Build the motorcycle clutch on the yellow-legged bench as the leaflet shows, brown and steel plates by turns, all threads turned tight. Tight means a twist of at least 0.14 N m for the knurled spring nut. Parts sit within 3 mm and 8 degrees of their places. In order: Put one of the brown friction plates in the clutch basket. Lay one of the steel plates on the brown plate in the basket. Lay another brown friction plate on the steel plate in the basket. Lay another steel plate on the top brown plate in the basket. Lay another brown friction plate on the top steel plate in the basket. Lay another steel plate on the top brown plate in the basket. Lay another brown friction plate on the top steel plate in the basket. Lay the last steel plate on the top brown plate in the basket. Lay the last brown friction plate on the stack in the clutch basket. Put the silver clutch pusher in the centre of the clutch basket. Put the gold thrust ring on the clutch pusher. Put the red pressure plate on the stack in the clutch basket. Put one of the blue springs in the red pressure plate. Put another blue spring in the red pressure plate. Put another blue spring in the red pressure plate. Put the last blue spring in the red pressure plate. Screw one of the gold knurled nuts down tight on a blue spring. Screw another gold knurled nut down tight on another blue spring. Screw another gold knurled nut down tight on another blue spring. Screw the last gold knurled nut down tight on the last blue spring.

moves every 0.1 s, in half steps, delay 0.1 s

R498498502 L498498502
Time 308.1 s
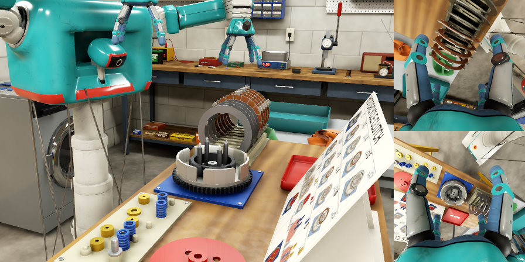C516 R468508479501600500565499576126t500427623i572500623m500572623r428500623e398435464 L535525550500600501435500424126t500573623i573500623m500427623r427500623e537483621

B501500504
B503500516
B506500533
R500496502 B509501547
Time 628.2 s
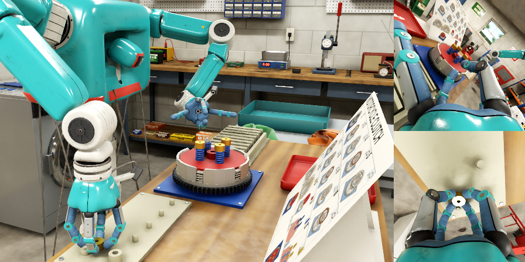C516 R459591395500600501500501400020t500482622i516500622m500515622r483500622e410485408 L508565517527500404500400500012t500513623i596500609m500487623r407500611e523509604

R500474496r511500495
R500450496
R498420500500498500500t500509496i488500494m501490495r508500497
R500398506500492500500t500507497i491500496m501492496r506500498
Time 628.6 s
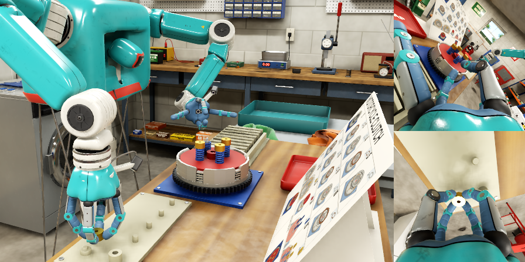C516 R459581394500600500501500400019t500483622i516500622m500515622r483500622e405481409 L508565517527500404500400500012t500513623i596500609m500487623r407500611e523509604

R510396521500474500500t500508496i490500495m501491495
R521410539500454500500t500509496i488500494m501489494r509500496
R537438563500436500500t500510495i487500493m502488493r511500495
R548466583500428500500t500509496i489500495m502489495r509500496
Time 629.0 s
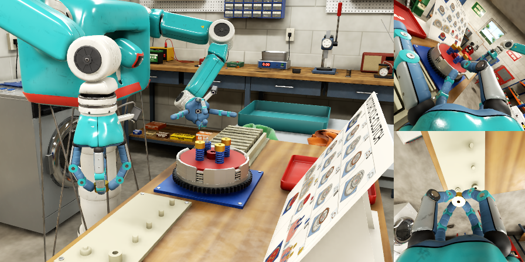C516 R464562402500600500533500405019t500483623i516500622m500515622r483500622e399477410 L508565517527500404500400500012t500513623i596500609m500487623r407500611e523509604

R553484590500426500500t500508497i491501496m502492497r506501498e552488500
R555490592502428500500m502492497e564488501
R555492594502432500500i491501496m503492496
R551494594500432502500m503491495r507501497
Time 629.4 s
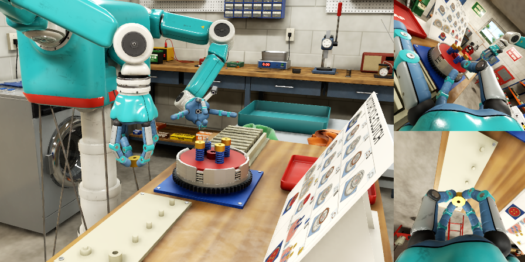C516 R476560423500600500577500436020t500483623i516500622m500516622r482500622e411475410 L508565517527500404500400500012t500513623i596500609m500487623r407500611e523509605

R553494592500430500500m503491495r507501497
R555494592502432500500i491501496m503491496r506501497
R553494594502432500500i491501495m503491496r506501497
R553492592500432500500i490501496m503491496r506501498e586494528
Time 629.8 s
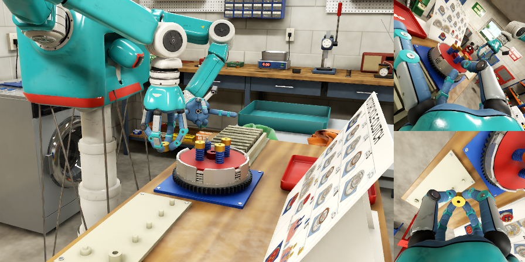C516 R488559444500600500599500484020t500483623i516500622m500516622r483500622e429475413 L508565517527500404500400500012t500513623i596500609m500487623r407500611e523509605

R553492592500432500500t501508496i490501496m503491496r506501498e589494535
R553492592502432500500i490501496m503491496r506501498e585500540
R553494592502438498500t501508496i490501495m503491496r506501498e584504546
R553494592500446498500t501508496i490501495m504491496r506501498
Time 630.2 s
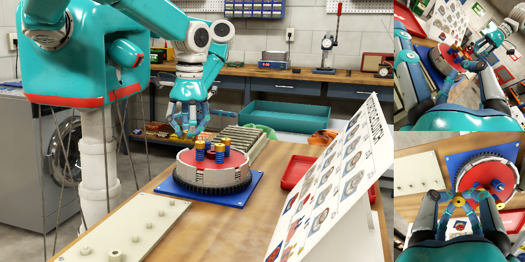C516 R500559464500600500594500534020t500483623i516500622m500516622r482500622e449474422 L508565517527500404500400500012t500513623i596500609m500487623r407500611e523509605

R549498587500462500500t501508496i490501495m504491496r506501498
R542506575500478500500t501508496i490501495m504491495r506501497
R526514548502490498500t501508496i490501495m504491495r506501497
R509518519t501508496i490501495m504491495r505501497
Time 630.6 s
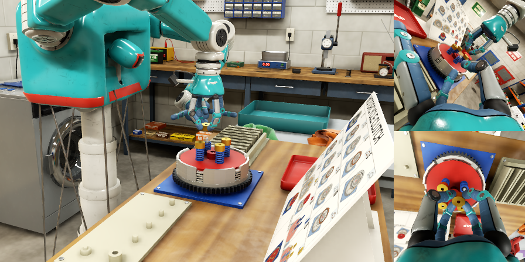C516 R509560480500600500585500553020t500483623i516500622m500516622r482500622e462477432 L509565517527500404500400500012t500513623i596500609m500487623r407500611e523509605

R500512504500500500500t501508496i490501495m504491496r505501498
R498506500t501508496i490501495m504491496r505501498
Rt501508496i490501495m504491496r505501498
Rt501508496i490501495m504491496r505502498
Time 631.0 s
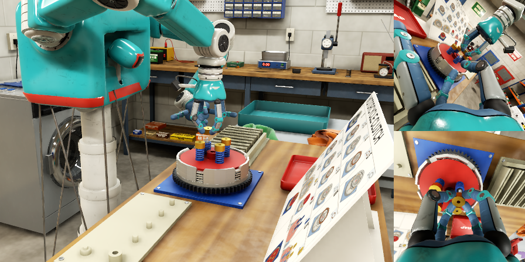C516 R509563480500600500585500553020t500483623i516500622m500516622r482500622e463479433 L508565517527500404500400500012t500513623i596500609m500487623r407500611e523509604

R498498500t501508496i490502495m504491496r505502498
Rt501508496i490502495m504491496r505502498
Rt501508496i490502495m504491495r505502498
Rt501508496i490502495m504491495r505502498
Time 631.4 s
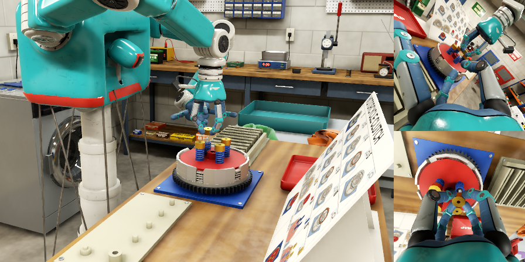C516 R509563480500600500585500553020t500483623i516500622m500516622r482500622e463479433 L508565517527500404500400500012t500513623i596500609m500487623r407500611e523509604

Rt501508496i490502495m504491495r505502498
R498500502t501508496i490502495m504491496r505502498
R498506504t501508496i490502495m504491496r505502498
R496508504t501508496i490502495m504491496r505502498
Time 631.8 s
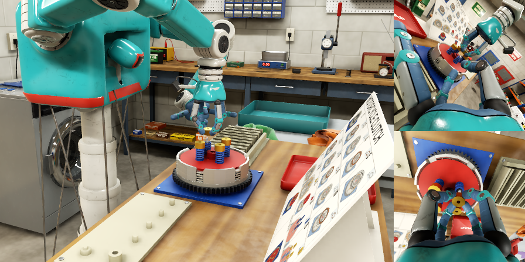C516 R509564481500600500585500553020t500483622i516500622m500516621r482500622e464479433 L508565517527500404500400500012t500513623i596500609m500487623r407500611e523509605

R496508502i490502495m504491496r505502498
R496508502i490502495m504491496r505502498
R498508502i490502495m504491496r505502498
R500508500i490502495m504490495r505502498
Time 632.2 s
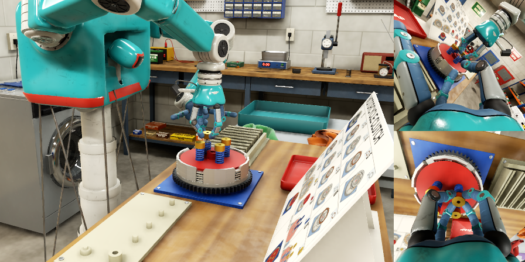C516 R509566481500600500585500553020t500483622i516500622m500516621r482500622e464481433 L508565517527500404500400500012t500513623i596500609m500487623r407500611e523509605

R500508500i490502495m504491495r505502498
R498508500i490502495m504491496r505502498
R500506500i488502494m504490495r507502497
Rt501510495i487502494m505488495r508502497
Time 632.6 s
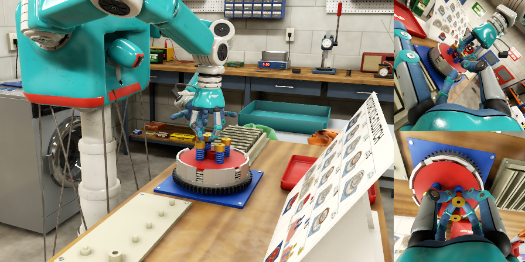C516 R509568481500600500585500553019t500482622i516500622m500515621r482500622e465482433 L508564517527500404500400500012t500513623i596500609m500487623r407500611e523509605

Rt501511495i486502493m505487494r510502496
Rt501511495i486502493m505487494r509502496
Rt501511495i485502493m505487494r509502497
R500504500500514500500t501511495i485502493m505487494r509502497e502496504
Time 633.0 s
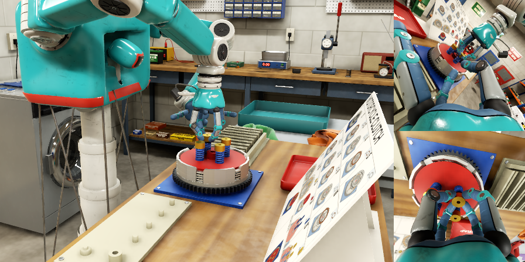C516 R509568481500600500585500553019t500483622i516500622m500515621r483500622e465482433 L508565517527500404500400500012t500513623i596500609m500487623r407500611e523509604

R500504500500544500500t501511495i486502493m505487494r509502497
R500504500500570500500t501511494i486502493m505487493r509502496
R500504500500590500500t501511495i486502493m505487494r509502496
R500504500500602500500t501511494i486502492m505487493r509503496e502494504
